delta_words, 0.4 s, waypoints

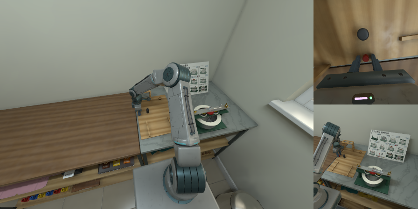R -145 671 562, 0 100 0, 18 0 -98, 33. Base. Head -14 46. Camera 695, 0 72 70, 100 0 0

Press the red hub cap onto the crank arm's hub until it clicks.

R right 0 ccw 1 close 22 B500500500
